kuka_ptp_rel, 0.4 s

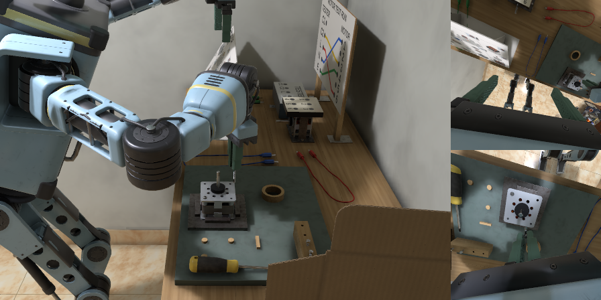R joints 103 57 -76 113 87 -97 -142, 458 -278 152, 1 1 -100, -30 95 1, 8. L joints 129 13 -71 80 -77 114 -108, 482 46 376, 0 0 -100, 0 -100 0, 110. Torso joints 436. Base. Camera 233 -1248 734, 18 86 -48, 98 -19 3

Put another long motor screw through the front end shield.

R: PTP_REL {A1 0.21, A2 -0.64, A3 -0.34, A4 1.98, A5 0.20, A6 -0.05, A7 -2.82}
R: GRIP(0.0)
L: PTP_REL {A1 0.07, A2 0.02, A3 0.03, A4 -0.01, A5 0.02, A6 0.04, A7 -0.01}
